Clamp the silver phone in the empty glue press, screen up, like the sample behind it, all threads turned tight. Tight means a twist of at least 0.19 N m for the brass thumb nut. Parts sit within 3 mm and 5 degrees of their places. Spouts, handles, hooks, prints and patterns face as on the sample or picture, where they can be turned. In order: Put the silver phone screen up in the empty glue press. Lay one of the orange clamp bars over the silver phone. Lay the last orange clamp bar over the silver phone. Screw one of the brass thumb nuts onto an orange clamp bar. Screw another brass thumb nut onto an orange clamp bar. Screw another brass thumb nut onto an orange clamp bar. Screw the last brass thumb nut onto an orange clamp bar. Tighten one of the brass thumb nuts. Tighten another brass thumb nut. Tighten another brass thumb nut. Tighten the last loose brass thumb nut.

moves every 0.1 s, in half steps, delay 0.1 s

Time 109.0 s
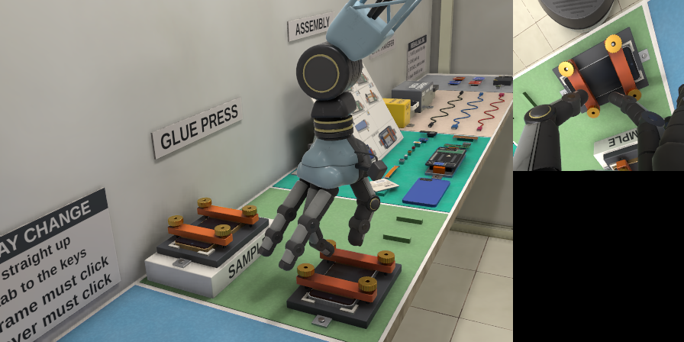C519 R526602446504600497417502444034t500470676i530624657m500527678r470624657e598454410

R493504521494408506500
R493504524494408506500
R493504524494406506500
R492506523494406506500
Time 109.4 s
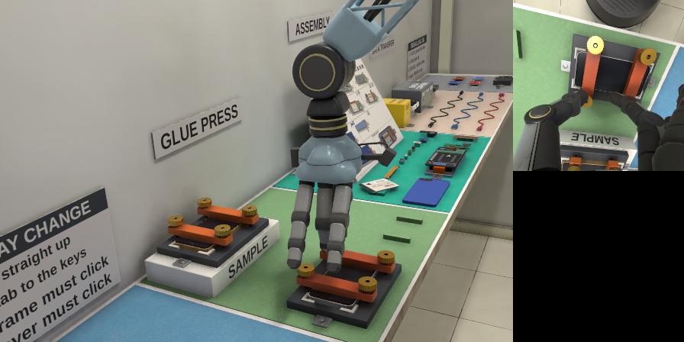C519 R524602451503600496477497403034t500470676i530624657m500527678r470624657e602458422

R493510521494412506500
R495510520497422506500
R495512514499440504500
R494514509499460504500
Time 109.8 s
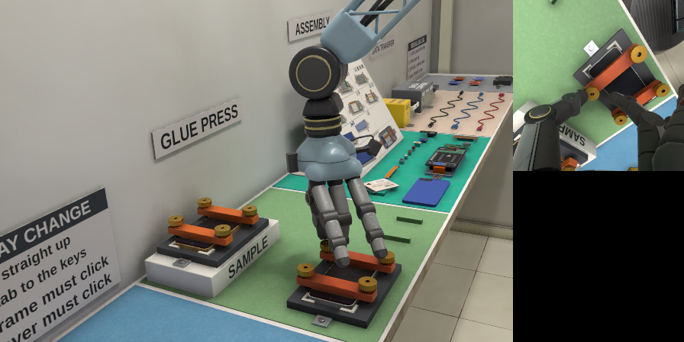C519 R523604456503600495536494407034t500470676i530624657m500527678r470624657e606463431

R497512506499480501500
hold
hold
hold
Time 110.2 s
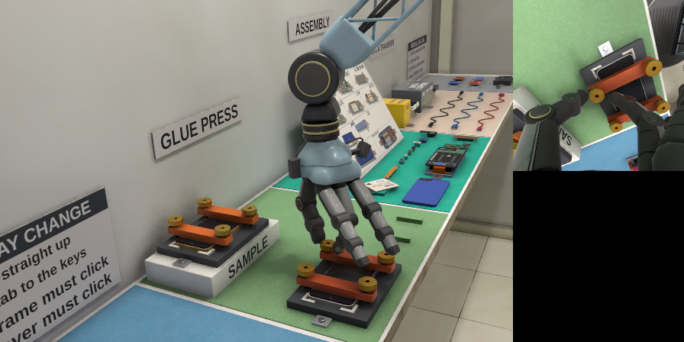C519 R522606457503600494548493413034t500470676i530624657m500527678r470624657e606465434

R501500501t500503499m500499500
R501500501t500506499m500495500
Rt500509500m500492500
Rt500499500m500490500
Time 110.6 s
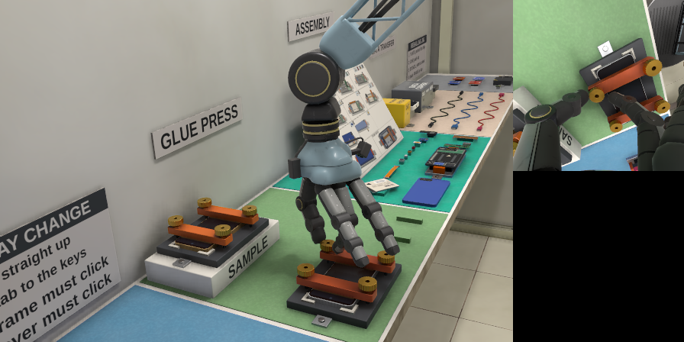C519 R522606457503600494548493412031t500472676i530624657m500526678r470624657e606465434

Rt500501500m500496500
Rt500508497i500498502m500491496r500498502
Rt500520492i500494505m500477488r500493506
Rt500529487i500493506m500464480
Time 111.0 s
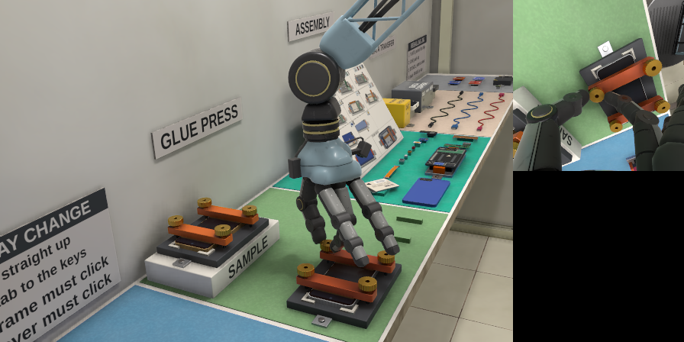C519 R523606457503600494548493412023t500473676i530624657m500519678r470624657e606465434

R500500500500506500500i500492506r500492506
R501500499500542500500t500525490i500492506m500472487r500492506
R500500500499584499500t500514495i500492506m500473486r500492506
R501498499499606499500t500514494i500492505m500471485r500492505
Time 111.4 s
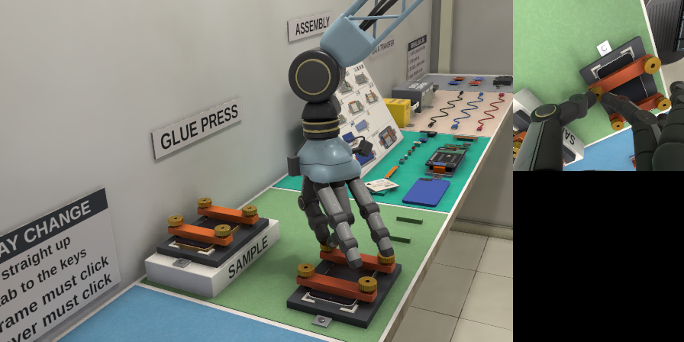C519 R522605457502600494538494408006t500485671i530615664m500514675r470615665e606464432

R500500500499608499500t500515493i500492505m500471483r500492505
R500500500500604497500t500516493i500492505m500470483r500493504
R500500500500602497500i500492505m500469482r500493504
R501500501499600499500t500518492i500492504m500468481r500494503
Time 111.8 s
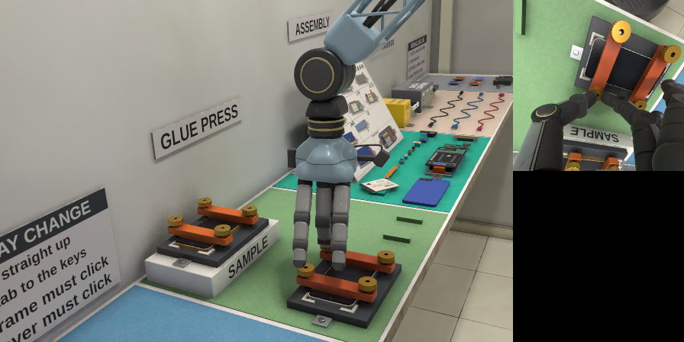C519 R522605457497600494457494410006t500485672i530604672m500514676r470604672e601459422

R501500501500598500500i500494503r500494503
R501500501500596500500i500495502r500495502
R500502500500594500500
R500502500499594499500i500497501r500497501
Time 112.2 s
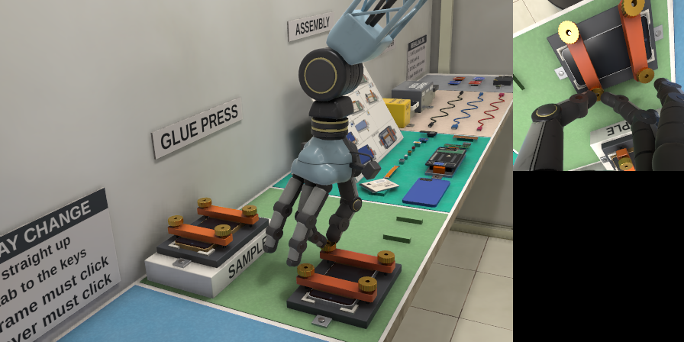C519 R522605457494600497413493450006t500485672i530597675m500514676r470598675e598457416

R500502500499592499500
R501502501500592500500
R501502501500592500500
R501502501501590499500
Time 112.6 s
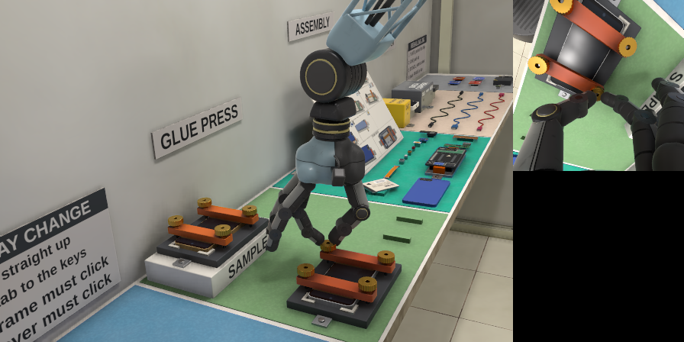C519 R522605457493600501403493522005t500485672i530595676m500514676r470595676e592455408

R501502501501588499500
R501502501500588500500
R501502501500590500500
R501502501500590500500
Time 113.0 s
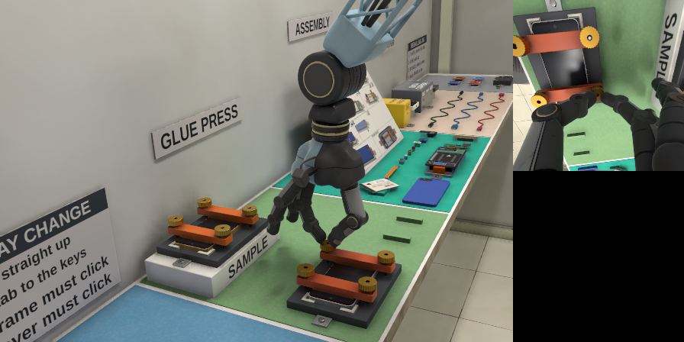C519 R522605457495600504435494576005t500485673i530595676m500513676r470595676e587454402

R501502501501590499500
R501502501501590499500
R501502501501592499500
R501502501501594499500
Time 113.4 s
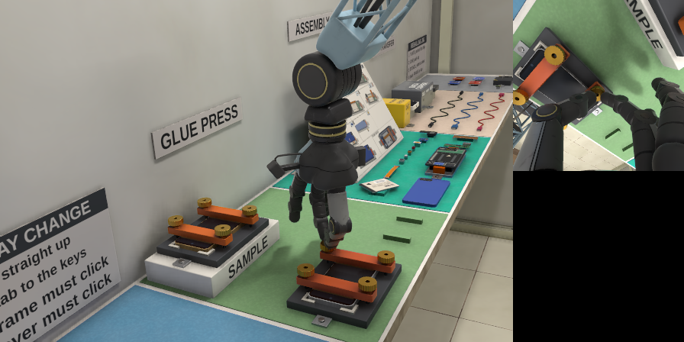C519 R522605457500600506493494600005t500485673i530595676m500513676r470595676e581455396

R501502501501596499500
R501500501503596500500
R501500501503596500500e474508483
R501500501501592499500
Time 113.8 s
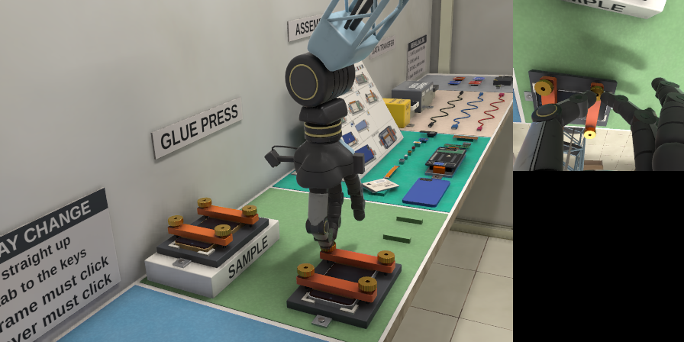C519 R523605457503600505550494586005t500484673i530595676m500513676r470595676e576456393

R500500503501586499500
R500502503501582499500e482508493
R499502504501564499500e493506504
R500504503501534499500
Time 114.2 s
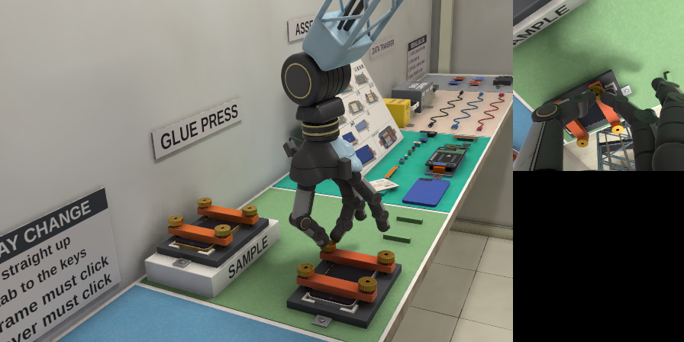C519 R523604457505600502590494542006t500484673i530595676m500513676r470595676e572457390

R500504503
hold
hold
Rt500516493i500503499m500473484r500502499
R500502503t500504497i500513493m500488493r500513493
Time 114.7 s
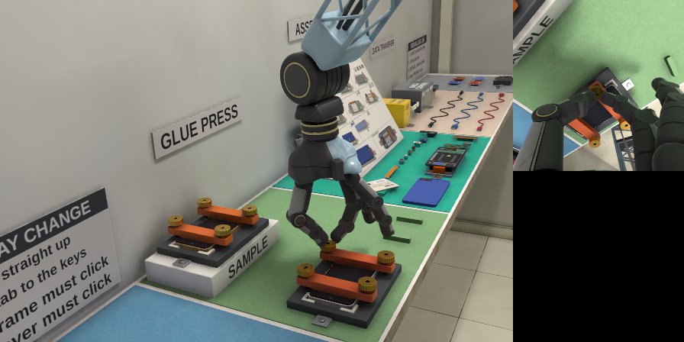C519 R523604457506600501596494529005t500484673i530595676m500513676r470595676e573457391

Rt500491502i500521488m500507501r500522487
Rt500487503i500526483m500514502r500520487
Rt500485504m500517503r500515490
Rt500486504m500510502r500510493
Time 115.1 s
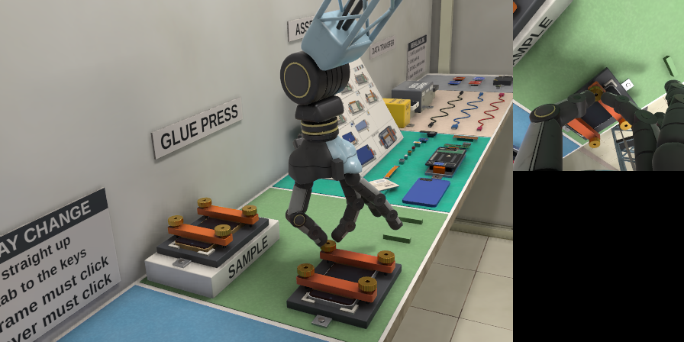C519 R523604457506600502596494528014t500481673i530615665m500517676r470614665e573457391

R500494500t500489502r500506495
R500488500500496500500t500498500
R506486497499480501500t500502499r500503497
R508490494497460500500
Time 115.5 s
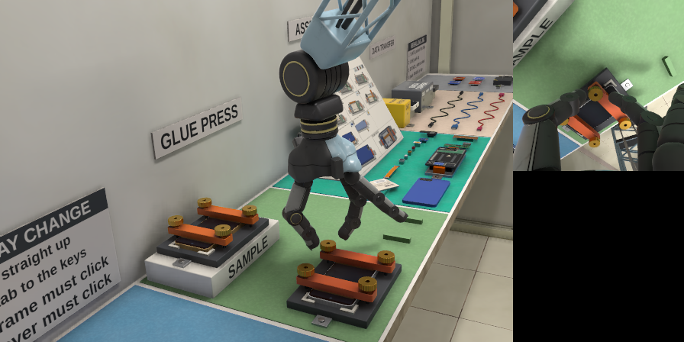C519 R523603457506600502596494529037t500467677i530624658m500527678r470621660e573457391

R515492490496436501500t500503500
R520496488494418503500t500502500
R522496486494410503500
R522498486494408503500
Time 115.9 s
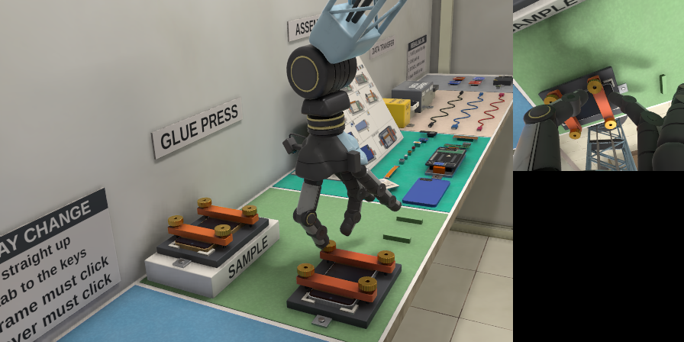C519 R525602455504600502576496565034t500470676i530624658m500527678r470622659e579455392

R520498486494408503500
R521498487494410503500
R522498486497412503500
R522500486497412503500
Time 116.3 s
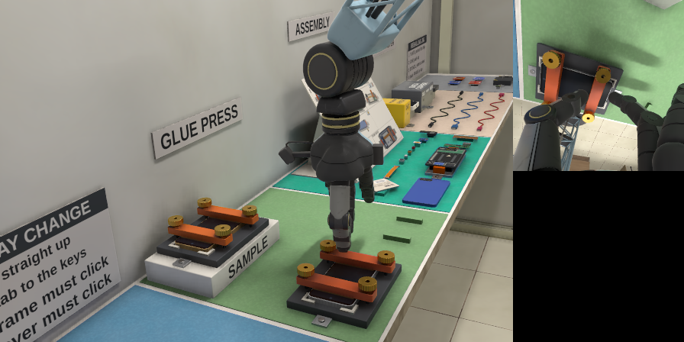C519 R530602453502600501521499598033t500471676i530624658m500527678r470623659e587452395

R522500486497412503500
R520500488499412504500
R521500487497412506500
R521500487499414504500
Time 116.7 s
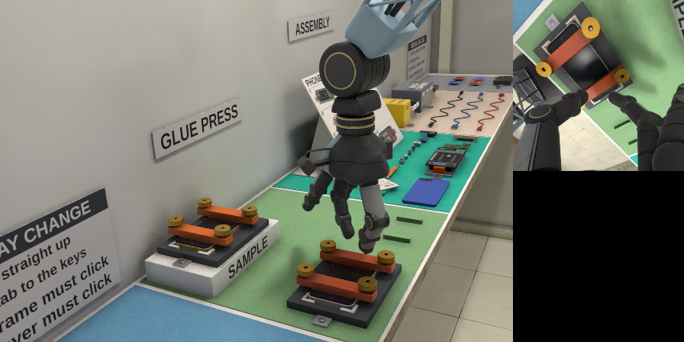C519 R534602450500600500459500591033t500471676i530624658m500527678r470623659e594450396

R521502487499414504500
R518502487500416506500
R521502487501416504500
R520504488501416504500
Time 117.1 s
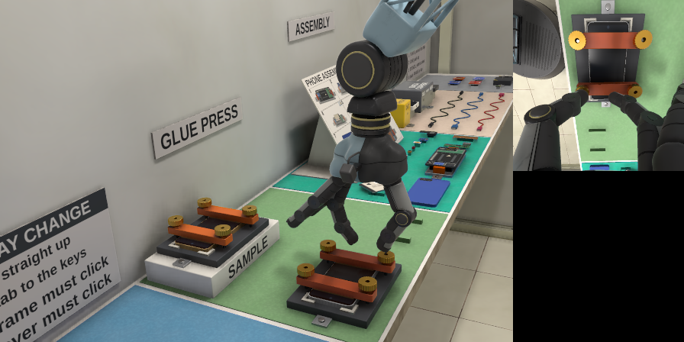C519 R538602447497600499414498551033t500471676i530624658m500527678r470623659e600449397

R518506487501416504500
R520510488501420504500
R517512488501430504500
R513516490501448504500
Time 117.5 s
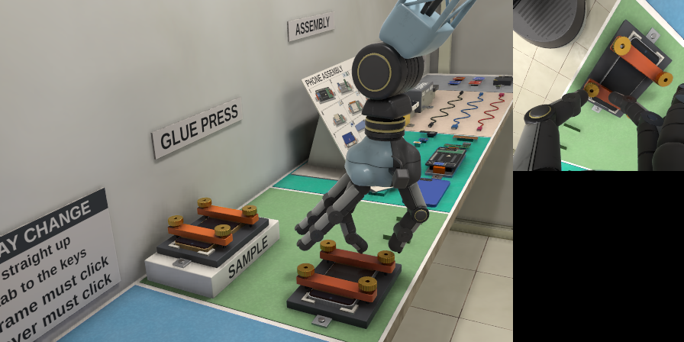C519 R542603444495600498400495494033t500471676i530624658m500527678r470623659e605448398

R508516494501468501500
R504510499501486501500
hold
hold
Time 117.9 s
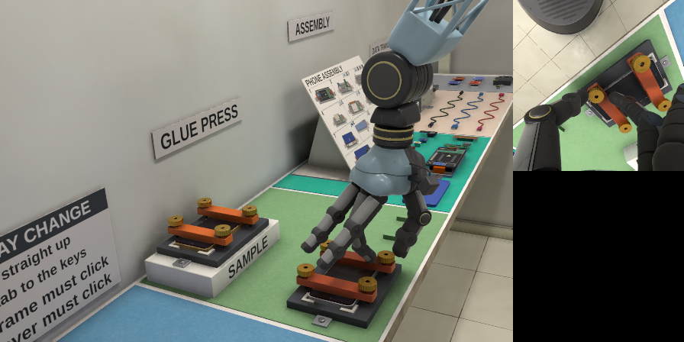C519 R544606443494600498405494468033t500471676i530624658m500527678r470623659e606448400

hold
Rt500503500m500497500r500502498
Rt500506500m500494500
Rt500502500m500491500
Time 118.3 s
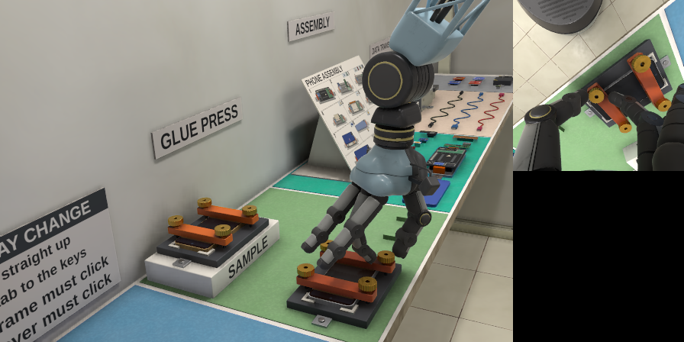C519 R544606443494600498405493468031t500471676i530624658m500526678r470622659e606448400

Rt500499500m500489500
Rt500506498m500494498r500502498
Rt500517494i500498502m500482491r500499500
R500500500t500527489i500494505m500469482r500496503
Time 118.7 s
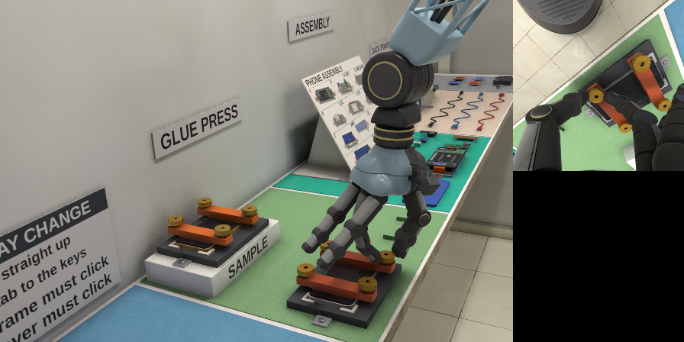C519 R544606443494600498405493468023t500472676i530624658m500518678r470621660e606448400

Rt500529487i500490508m500464479r500494505
R499500501500512500500t500528488m500468484r500495504
R499500501499544499500t500525490i500492506m500471486r500496502
R499498501500574500500t500517494i500492505m500474487
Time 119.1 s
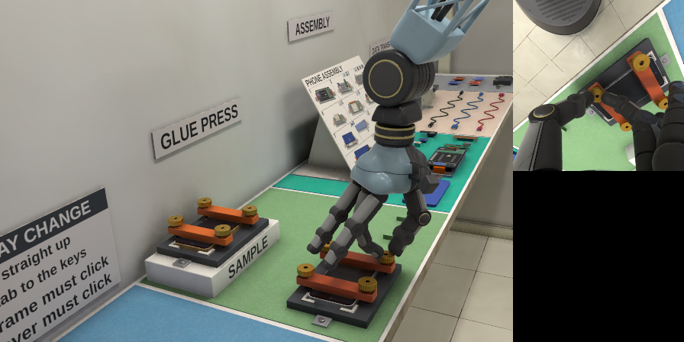C519 R544605443494600498404494474006t500484672i530614665m500514676r470612667e606448399

R499500501500586500500i500493505m500473485r500498501
R499500501500588500500t500515494i500494503m500472484r500493504
R499500501500586500500t500515493i500495503m500471483r500492505
R501500501501584499500
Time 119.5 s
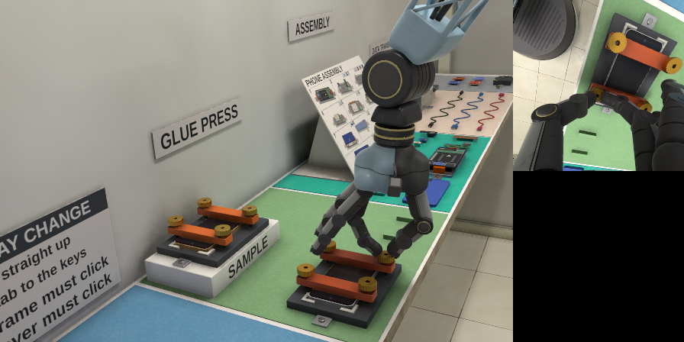C519 R544605444494600502408494540006t500484672i530605672m500514676r470605672e603447394

R501500501503582500500t500517492i500495502m500469482r500495502
R501500501501582501500
R501500501501584501500t500518492i500496502m500467481r500496502
R501500501500580500500i500495502r500495502
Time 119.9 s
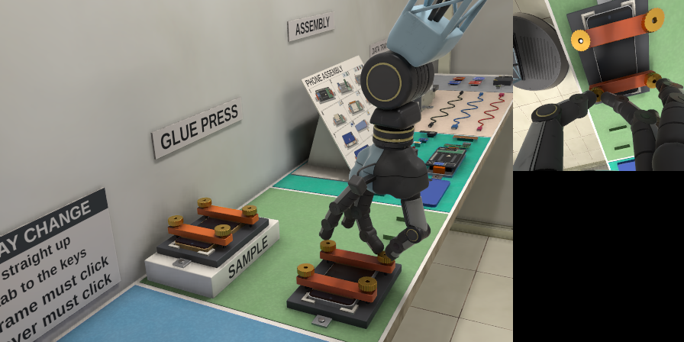C519 R544605444496600505439494579006t500485672i530600674m500514676r470599674e601447391

R501500501501554499500
R501500501500524500500
hold
hold
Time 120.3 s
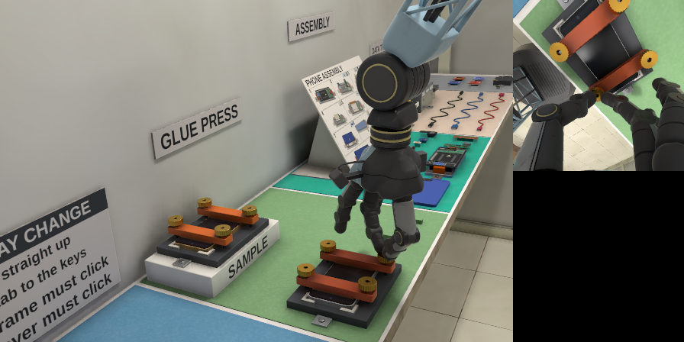C519 R544605444498600505467494594006t500484673i530595676m500514676r470595676e599447390

R503500500501530499500
R503500500501560499500
R503500500501576499500
R503500500501572499500
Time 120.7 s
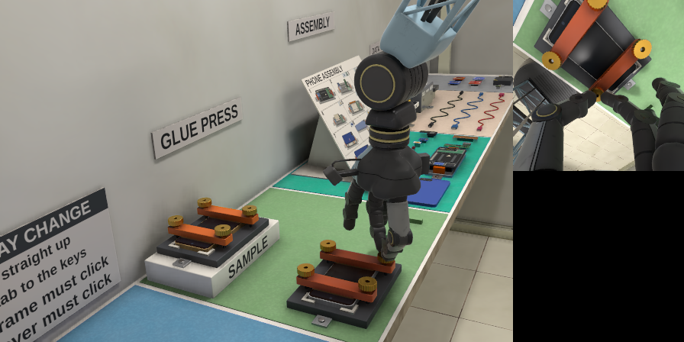C519 R544605444499600506493494600006t500484673i530595676m500513676r470595676e597447389

R501500499501548499500
hold
hold
hold
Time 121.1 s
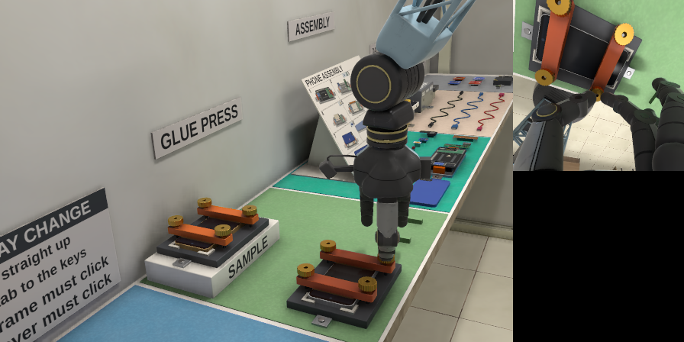C519 R544605444501600506521494598006t500484673i530595676m500513676r470594676e595448387

R501500499500528500500
R501500499500552500500
R500502500501542499500
R500502500501518499500
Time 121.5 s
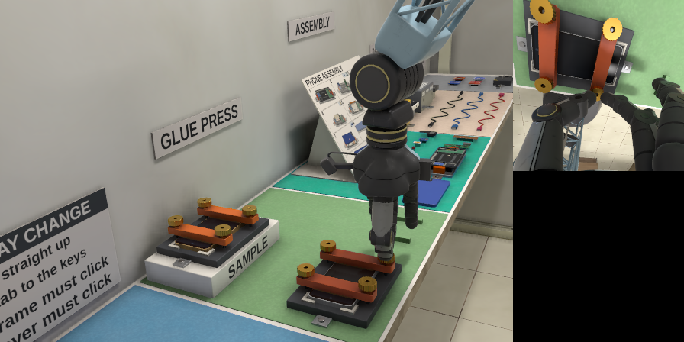C519 R544605444502600505541494591005t500484673i530595676m500513676r470595676e594448387

hold
hold
R500502500500536500500
R500502500500572500500
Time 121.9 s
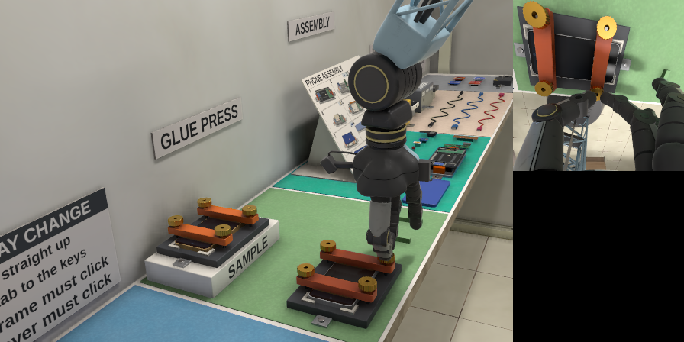C519 R545605444503600505551494586005t500484673i530595676m500513676r470595676e593448386

R499502499501566499500
R499502499501534499500
R499502501
hold
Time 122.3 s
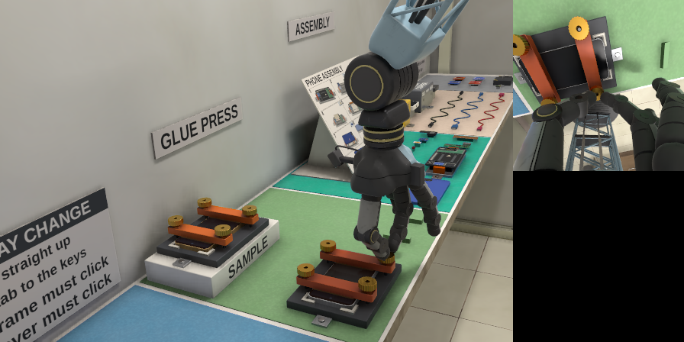C519 R545605444505600504573494568005t500484673i530595676m500513676r470595676e591448385

Rt500518491i500499501
Rt500514493i500504498m500474485r500505498
R499500501t500501499i500516491m500492495r500515492
Rt500489502i500520489m500509501r500524485
Rt500486503i500517489m500514502r500520487
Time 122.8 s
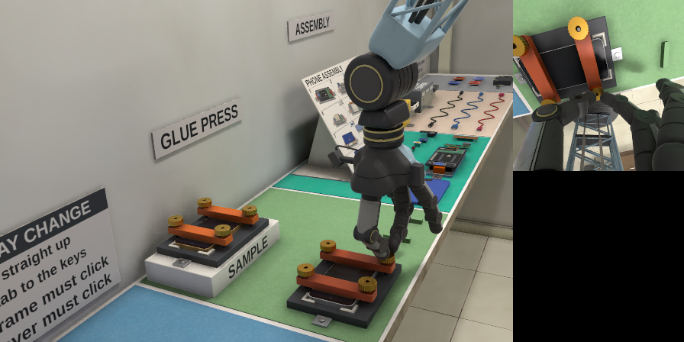C519 R545605444505600504574494567006t500484673i530605671m500513676r470604671e591448385

R499500501501500501500t500484504i500515489m500516503r500514490
Rt500488503i500511491m500509502r500508494
R500494500t500496501r500505496
R500488500
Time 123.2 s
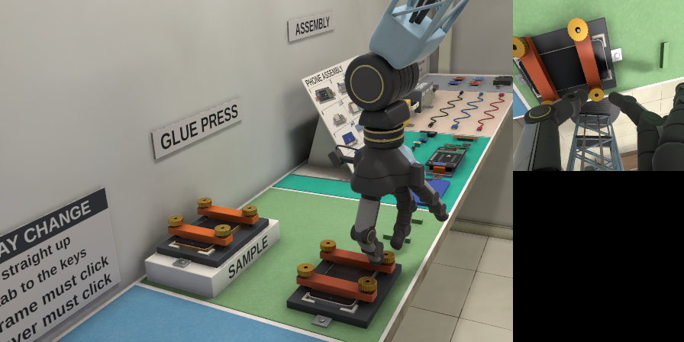C519 R545605444505600504574494567035t500469676i530623658m500527678r470623659e591448385

R500472500t500498500m500503500
R501456499t500494500m500507500r500501499
R510428493t500491500m500510500
R522406486t500489499m500511499
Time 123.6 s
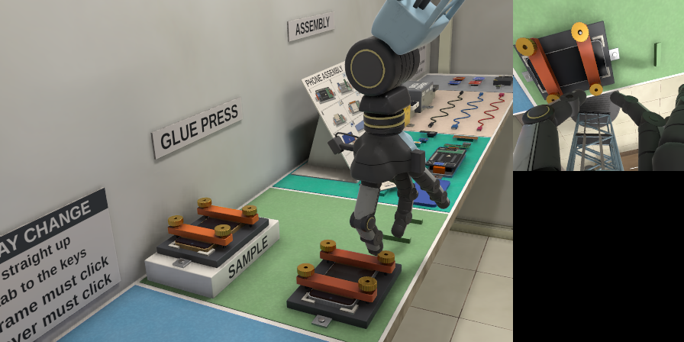C519 R545596443504600505574494567046t500464677i530625657m500534679r470624657e599446381

R531398483t500488499m500511499
R534408480t500488500m500512500
R528430483t500488500m500512500
R521452487t500488500m500512500
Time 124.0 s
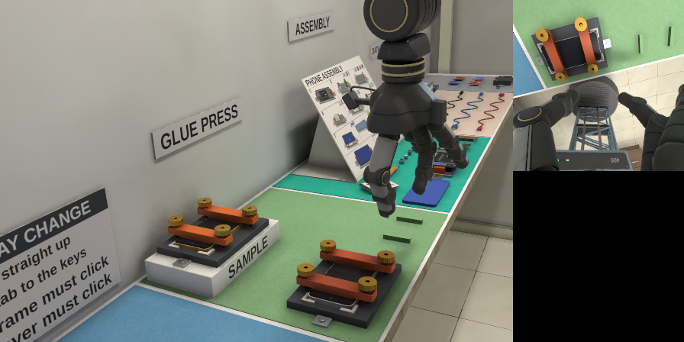C519 R551579440504600505574494567070t500453676i530625657m500546678r470625657e614442374

R511474494t500488500m500511500
Rt500490500m500509500
Rm500506500
hold
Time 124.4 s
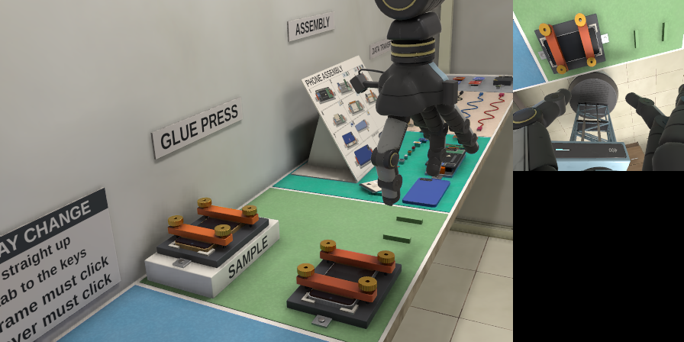C519 R553574439504600505574494567095t500440676i530625657m500558678r470625657e621441370

hold
hold
hold
hold
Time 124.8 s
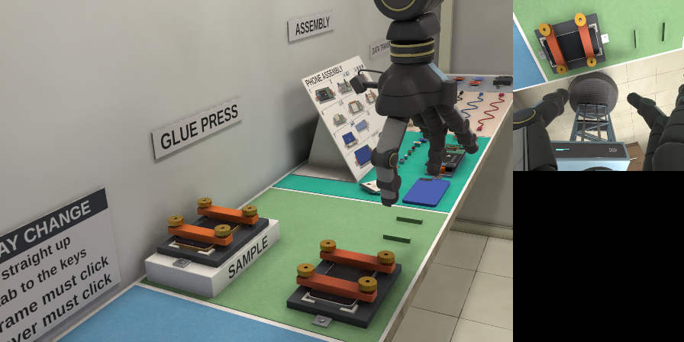C519 R553574439505600504574494567099t500438676i530625657m500560678r470625657e620441370

hold
hold
hold
hold
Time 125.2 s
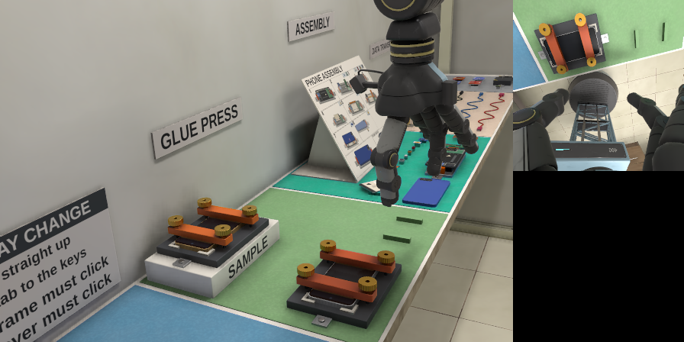C519 R553574439505600504574494567099t500438676i530625657m500560678r470625657e620441370

done
